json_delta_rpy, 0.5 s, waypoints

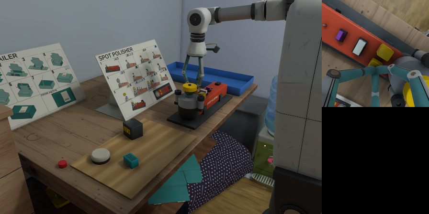R 513 -495 870, 0 0 -100, -4 100 0, 0, tips 0 -6 200, 5 3 200, -5 3 201. Base. Camera -3 468 1297, 53 -73 -44, -81 -59 0

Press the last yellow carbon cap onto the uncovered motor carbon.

{"arm": {"position": {"x": -1.1, "y": 0.7, "z": -26.2}, "grip": 0.03, "thumb": {"thumb_x": 0.0, "thumb_y": 11.7, "thumb_z": -5.3}, "index": {"index_x": -16.1, "index_y": -9.1, "index_z": -7.5}, "middle": {"middle_x": 16.5, "middle_y": -8.9, "middle_z": -7.7}}, "base": {"forward": 0.1, "left": 0.1, "turn_left": 0.0}}
